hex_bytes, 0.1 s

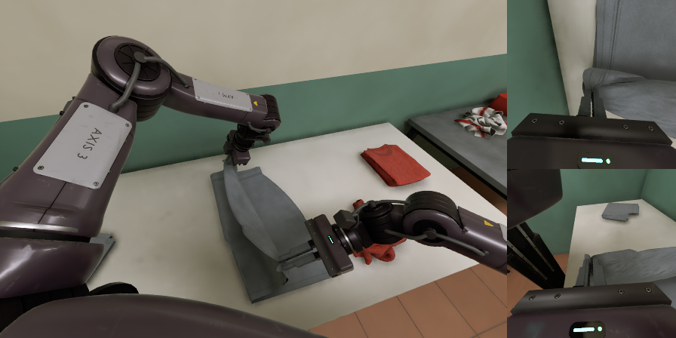R 71 449 123, -87 44 -23, -26 0 97, 6. L -91 517 492, -41 88 22, 24 34 -91, 3. Base. Head 14 49. Camera 646, 0 75 66, 100 0 0

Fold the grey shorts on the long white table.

7F27FF803800800800F0C801802804800800800FD6800800800800800
